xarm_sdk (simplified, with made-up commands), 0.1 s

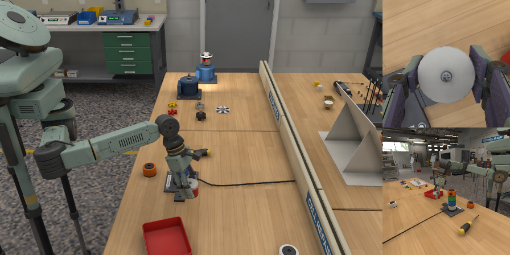R 764 -220 90, 32 -12 -94, -36 -93 0, 55. Base. Camera 838 -1132 848, -7 87 -49, 100 7 -2
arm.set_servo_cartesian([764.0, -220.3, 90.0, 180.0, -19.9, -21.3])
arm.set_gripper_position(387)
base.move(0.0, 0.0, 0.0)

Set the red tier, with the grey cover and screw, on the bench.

arm.set_servo_cartesian([766.4, -226.1, 51.1, 180.0, -19.9, -22.8])
arm.set_gripper_position(347)
base.move(0.1, -0.1, 0.0)
